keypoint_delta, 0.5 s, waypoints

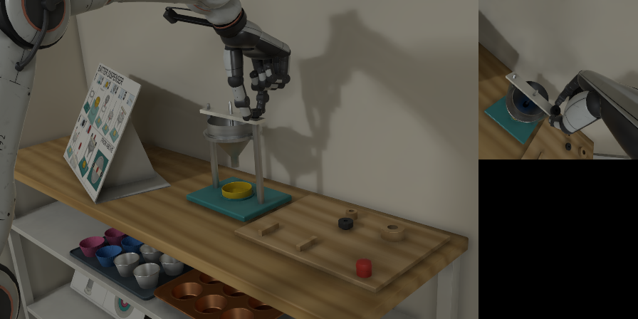R 7 306 1204, 1 100 0, 60 -1 80, 15, tips 21 41 177, 22 92 178, 9 63 99, -14 59 89, -30 57 80. Camera 539, -2 33 94, 100 8 0

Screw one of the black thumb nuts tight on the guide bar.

R500500500507499510492500491t479509500i520491500m500500500r500500500l500500500
